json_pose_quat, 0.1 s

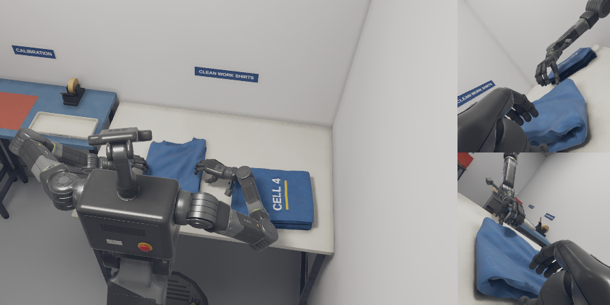R 430 -146 856, 17 55 -82, 24 78 57, 44, tips 15 18 124, 21 76 126, 4 76 125, -13 77 122, -27 79 109. L 397 123 859, 19 -58 -79, -26 75 -61, 44, tips 15 -17 124, 21 -76 126, 4 -77 125, -13 -77 122, -28 -79 110. Base. Camera -767 -375 2444, 65 6 -76, 14 -99 4
{"right": {"position": [0.430, -0.146, 0.856], "rotation": [0.047, 0.144, 0.943, 0.296], "gripper": 0.044, "thumb": [0.015, 0.018, 0.124], "index": [0.021, 0.076, 0.126], "middle": [0.004, 0.076, 0.125], "ring": [-0.013, 0.077, 0.122], "little": [-0.027, 0.079, 0.109]}, "left": {"position": [0.397, 0.123, 0.859], "rotation": [0.050, -0.155, 0.933, -0.320], "gripper": 0.044, "thumb": [0.015, -0.017, 0.124], "index": [0.021, -0.076, 0.126], "middle": [0.004, -0.077, 0.125], "ring": [-0.013, -0.077, 0.122], "little": [-0.028, -0.079, 0.110]}, "base": [0.000, 0.000, 0.000]}

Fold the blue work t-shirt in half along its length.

{"right": {"position": [0.428, -0.136, 0.850], "rotation": [0.043, 0.145, 0.942, 0.298], "index": [0.021, 0.076, 0.125], "middle": [0.004, 0.077, 0.125], "ring": [-0.013, 0.078, 0.122]}, "left": {"position": [0.397, 0.113, 0.850], "rotation": [0.051, -0.150, 0.933, -0.323], "thumb": [0.015, -0.017, 0.125]}}
